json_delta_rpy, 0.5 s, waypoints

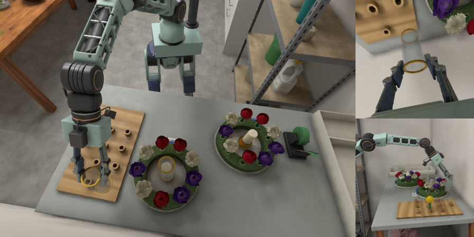R 773 -336 195, 54 -17 -82, 30 95 0, 55. Base. Camera 930 -136 716, -52 12 -85, 16 99 4

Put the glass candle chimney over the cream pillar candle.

{"arm": {"position": {"x": -10.9, "y": 62.8, "z": 65.4}, "rotation": {"roll": -0.1, "pitch": 0.1, "yaw": 3.6}, "grip": 0.39}, "base": {"forward": -0.1, "left": 0.2, "turn_left": 0.0}}
